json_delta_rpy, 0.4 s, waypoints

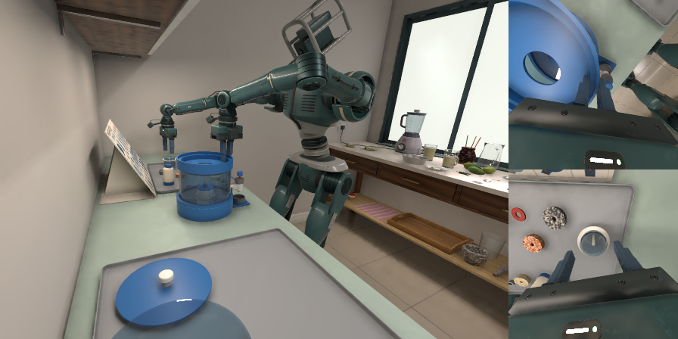R 488 -560 107, 0 0 -100, 8 -100 0, 72. L 457 -18 183, 1 0 -100, -100 -9 -1, 14. Base. Camera 920 743 407, -59 -75 -28, -79 60 6

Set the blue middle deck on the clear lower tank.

{"right": {"position": {"x": -0.9, "y": 0.2, "z": 0.0}, "rotation": {"roll": 0.0, "pitch": 0.0, "yaw": -5.0}}, "left": {"position": {"x": 0.1, "y": 0.0, "z": 1.0}, "grip": 0.29}}
